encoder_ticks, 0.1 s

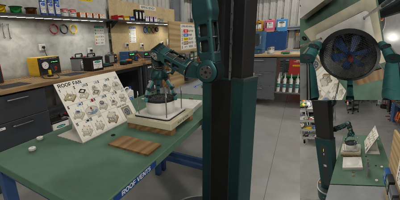R joints 74 -14 129 -28 -86 -138, 101 -253 947, 0 0 -100, 52 85 0, 148, tips 0 -84 152, 73 42 152, -73 42 152. Torso joints 806. Base. Camera 776 654 1233, -54 -80 -26, -82 57 -6
2885,1884,3518,1727,1070,482,148,0,-84,152,73,42,152,-73,42,152,806,0,0,2048

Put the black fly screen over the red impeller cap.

2888,1884,3518,1730,1071,482,148,0,-90,149,78,45,149,-78,45,149,806,0,0,2048
